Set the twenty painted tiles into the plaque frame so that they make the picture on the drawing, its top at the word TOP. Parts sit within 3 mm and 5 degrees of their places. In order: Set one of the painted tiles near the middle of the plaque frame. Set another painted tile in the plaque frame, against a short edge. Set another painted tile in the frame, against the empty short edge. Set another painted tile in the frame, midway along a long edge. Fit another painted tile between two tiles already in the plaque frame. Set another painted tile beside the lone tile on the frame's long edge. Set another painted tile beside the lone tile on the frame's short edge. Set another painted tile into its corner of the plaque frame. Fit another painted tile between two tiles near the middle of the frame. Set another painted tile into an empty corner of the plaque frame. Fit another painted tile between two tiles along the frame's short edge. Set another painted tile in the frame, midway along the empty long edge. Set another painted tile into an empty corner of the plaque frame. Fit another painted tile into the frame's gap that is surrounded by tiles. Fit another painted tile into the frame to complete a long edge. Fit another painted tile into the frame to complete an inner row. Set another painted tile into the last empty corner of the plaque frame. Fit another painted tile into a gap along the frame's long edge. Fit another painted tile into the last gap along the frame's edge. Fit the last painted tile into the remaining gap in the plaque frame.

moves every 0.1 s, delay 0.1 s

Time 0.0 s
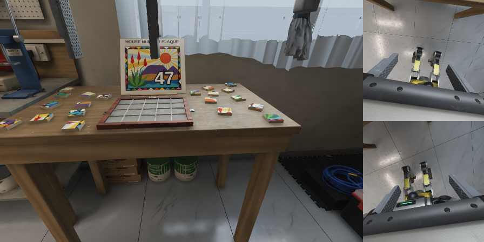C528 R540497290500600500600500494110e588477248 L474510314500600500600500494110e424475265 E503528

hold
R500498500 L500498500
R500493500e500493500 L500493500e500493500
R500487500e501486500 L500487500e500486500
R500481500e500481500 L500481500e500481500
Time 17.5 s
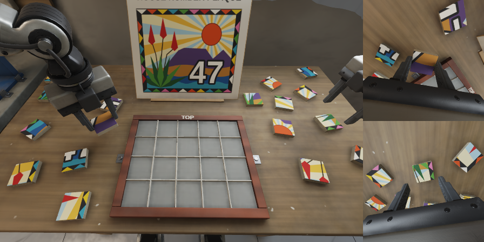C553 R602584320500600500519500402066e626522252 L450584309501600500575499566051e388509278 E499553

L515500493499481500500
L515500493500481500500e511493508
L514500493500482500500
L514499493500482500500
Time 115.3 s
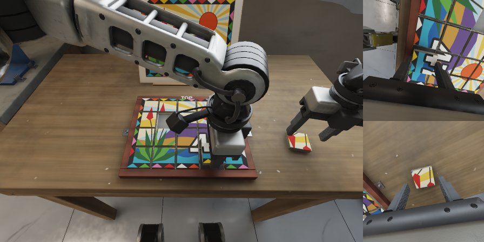C553 R576588304500600500598500479066e626528252 L516588291499600500500500600051e448515304 E499553

hold
R500508500500499500500 L499504499500501500500
R500515500 L498507498
R500516500499499500500 L498508498500501500500
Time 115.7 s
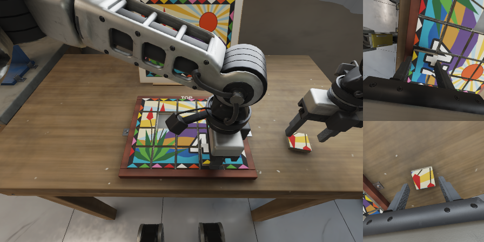C553 R576591304500600500598500480066e626529252 L516590290499600500501500600051e448516304 E499553

R500513500 L499507499
R501509501 L500504499
R501504501500500500480 L500502499500500500515e502496499
Le501496499
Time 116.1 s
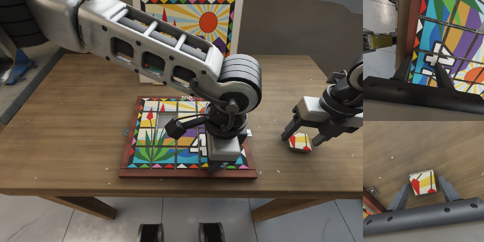C553 R576595304500600500598500481055e626529253 L515592290499600500501500600056e448516304 E499553

R499500499 L500500501
hold
hold
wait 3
R500495500501500500500 L500495499
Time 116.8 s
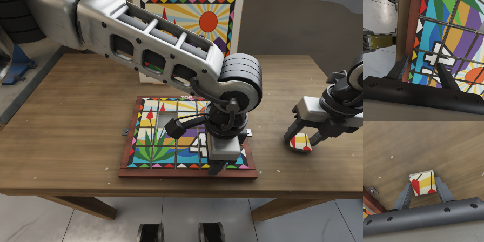C553 R576595304500600500598500480051e626529253 L515591290499600500501500600066e448515304 E499553

R500489501501501500500 L499488499
R497483501500505500500 L493478501
R494479501500509500500 L485472503
R490481502500513500500e497493508 L475474504500499499500
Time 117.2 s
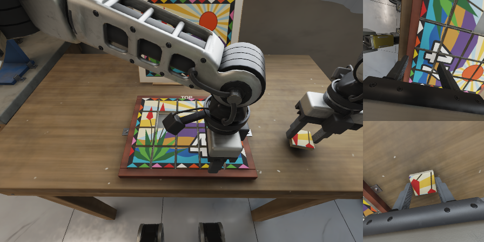C553 R575590304500600500597500475051e625528253 L513584290500600500501500600066e443511303 E499553

R486485503500516500500e496493512 L466480505
R483491503500518499500e494494517 L458487507500500500500
R481495503500518500500 L454493508
R480497503500518500500 L452496508
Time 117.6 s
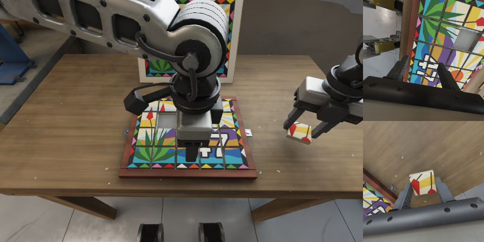C553 R569584305501600501588500452051e623525260 L498577293501600500501500600066e424508300 E499553

R480499503500518500500 L451499508
R480500503500518500500 L451501508
R480500503500518501500 L452501508
R480500503500519501500 L452500508e455504471
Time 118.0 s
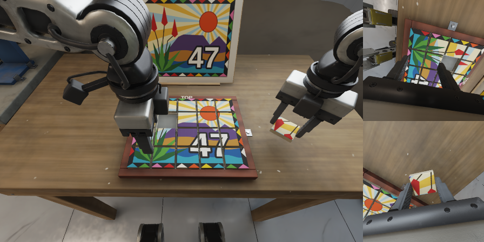C553 R560584307501600500572500430051e620524268 L476576296501600500501500600066e402510290 E499553

R480500504500519500500 L452500508
R480500504500518500500 L452500508
R480500503500518500500 L451500508
R481500503500518500500 L451500508
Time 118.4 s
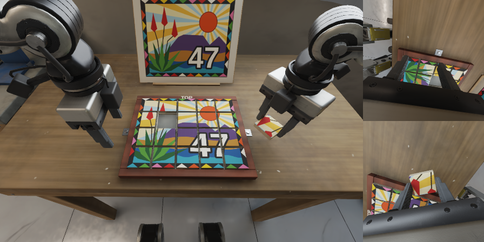C553 R551584308500600500549500413051e614524276 L455576300501600500501500600066e384514275 E499553

R481500503500518500500e488495516 L452500508
R480500503500518500500 L452501508500499501500
R480499504501518500500 L452500509
R480500504501518500500 L451500509
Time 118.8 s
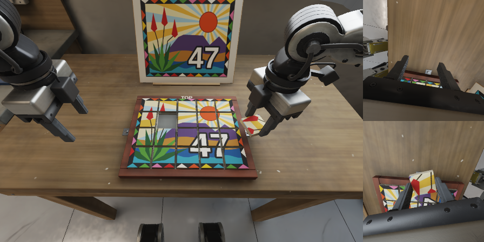C553 R542584309500600500524500403051e608522284 L433577303500600500500500600066e374520259 E499553

R480500503500518501500 L452500508500500500500
R480500503500518501500 L457500507
R481500503500518500500 L463500506
R481500504500518500500 L472500505
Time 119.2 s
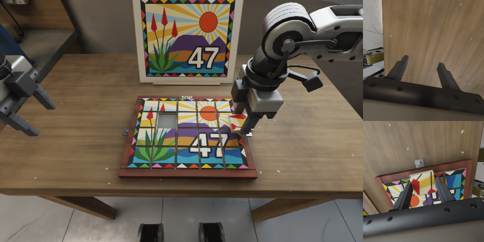C553 R534584311500600501496501400051e601522290 L414576306501600500500500600066e370524247 E499553

R480500504500519500500 L481501503
R480500503500519500500e481496513 L490500502
R480500503500518500500e481495512
R480499503500518500500 L500500500
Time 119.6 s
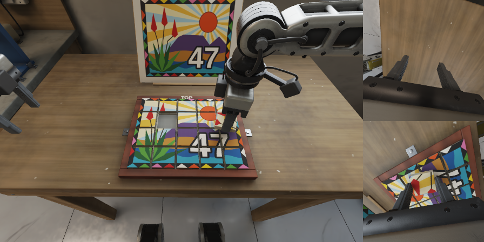C553 R525584312500600500468500405051e593521296 L406577307501600500500500600066e370525245 E499553

R480499503500518500500
R481500504501518500500
R481500503500518501500
R480500503500518501500
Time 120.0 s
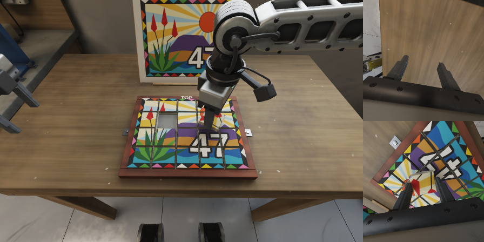C553 R516584314500600501443501418051e585521300 L406577307500600500500500600066e370525245 E499553

R480500503500518500500
R480500503500518500500
R480500504500518500500
R480500504501518500500
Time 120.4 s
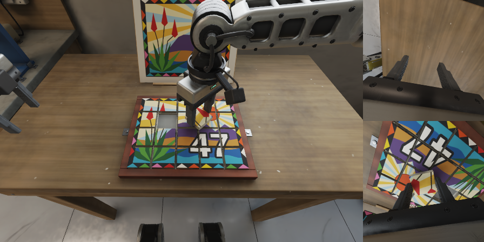C553 R507584315500600500423500436051e577521304 L406577307500600500500500600066e370525245 E499553

R480499503501518500500
R480499503500518500500
R481500503500518500500
R481503503500518500500
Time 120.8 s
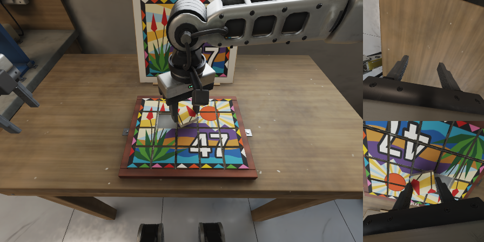C553 R499584317501600500408501460051e568520306 L406577307500600500500500600066e370525245 E499553

R480505503500518501500
R482506503500518501500
R485507503500517500500
R489506502500514500500
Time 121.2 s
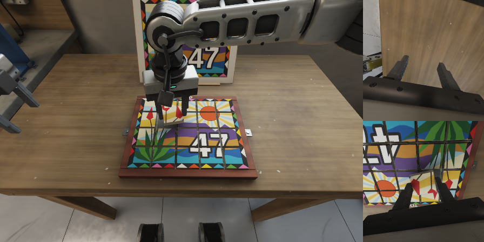C553 R491586318500600500401500487051e560522307 L406577307500600500500500600066e370525245 E499553

R492505501501511500500
R496502501501506500500
hold
hold
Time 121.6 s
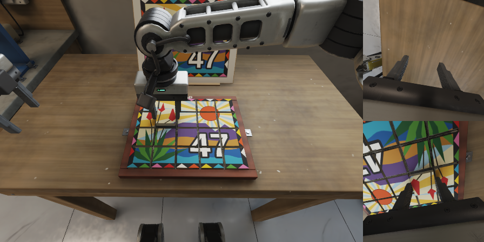C553 R488588319500600501400500500051e558523307 L406577307500600500500500600066e370525245 E499553

hold
R500500500
R500501500
R500503500499500500500
R501506500
R501508500
